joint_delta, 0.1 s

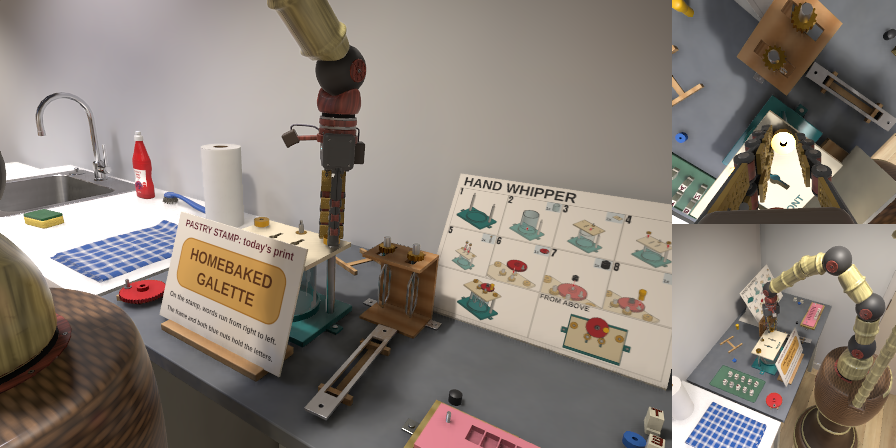R joints 11 8 32 96 1 46 39, 544 -98 179, -3 1 -100, -77 -64 1, 29. Torso joints 339. Base. Camera -62 -515 448, 78 53 -33, 57 -82 3

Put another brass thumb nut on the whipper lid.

R502497501504505495795471 B500500500
